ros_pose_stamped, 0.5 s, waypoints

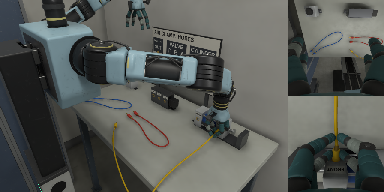R 521 -357 53, -2 0 -100, -4 100 0, 1, tips 18 -8 132, 19 9 132, -19 12 131, -19 -12 131. L 536 194 446, 0 0 -100, 0 -100 0, 112, tips 19 66 131, 19 -66 131, -19 -66 131, -19 66 131. Base. Camera -168 -714 645, 55 68 -48, 77 -64 -3
right_pose: {position: {x: 0.5206, y: -0.3571, z: 0.0532}, orientation: {x: 0.021, y: -1.000, z: 0.000, w: 0.009}}
right_gripper: {position: 0.0012}
right_thumb: {thumb_x: 0.0183, thumb_y: -0.0081, thumb_z: 0.1320}
right_index: {index_x: 0.0186, index_y: 0.0093, index_z: 0.1316}
right_middle: {middle_x: -0.0186, middle_y: 0.0124, middle_z: 0.1308}
right_ring: {ring_x: -0.0186, ring_y: -0.0123, ring_z: 0.1310}
left_pose: {position: {x: 0.5361, y: 0.1943, z: 0.4456}, orientation: {x: -1.000, y: 0.000, z: 0.001, w: 0.001}}
left_gripper: {position: 0.1117}
left_thumb: {thumb_x: 0.0186, thumb_y: 0.0661, thumb_z: 0.1310}
left_index: {index_x: 0.0186, index_y: -0.0661, index_z: 0.1310}
left_middle: {middle_x: -0.0186, middle_y: -0.0661, middle_z: 0.1310}
left_ring: {ring_x: -0.0186, ring_y: 0.0661, ring_z: 0.1310}
base: {forward: 0.0000, left: 0.0000, turn_left: 0.000}

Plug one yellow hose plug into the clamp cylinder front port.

right_pose: {position: {x: 0.5200, y: -0.3571, z: 0.0531}, orientation: {x: 0.021, y: -1.000, z: 0.000, w: 0.011}}
right_gripper: {position: 0.0269}
right_thumb: {thumb_x: 0.0183, thumb_y: -0.0229, thumb_z: 0.1307}
right_index: {index_x: 0.0186, index_y: 0.0225, index_z: 0.1307}
right_middle: {middle_x: -0.0186, middle_y: 0.0221, middle_z: 0.1305}
right_ring: {ring_x: -0.0186, ring_y: -0.0224, ring_z: 0.1309}
left_pose: {position: {x: 0.5346, y: 0.1947, z: 0.4462}, orientation: {x: -1.000, y: 0.000, z: 0.001, w: 0.000}}
base: {forward: -0.0002, left: 0.0000, turn_left: 0.000}
